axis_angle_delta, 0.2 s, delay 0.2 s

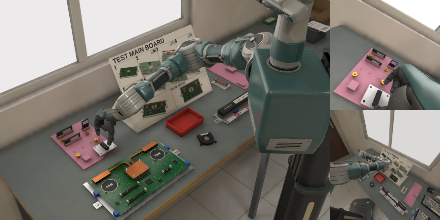R 567 -194 869, 15 14 -98, 70 -71 0, 33, tips 15 14 125, 15 80 125, 6 44 75, -10 40 66, -21 39 59. Base. Camera 312 808 1802, 3 -78 -63, -100 -3 0

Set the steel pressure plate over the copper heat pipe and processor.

position: -0.1 0.1 -3.5; rotation: 0.87 -0.09 0.49 0.5; gripper: 3.3; thumb: 0.0 0.0 0.0; index: 0.0 0.0 0.0; middle: 0.0 0.0 0.0; ring: 0.1 0.0 0.0; little: 0.0 0.0 0.0
base: 0.0 0.0 0.0
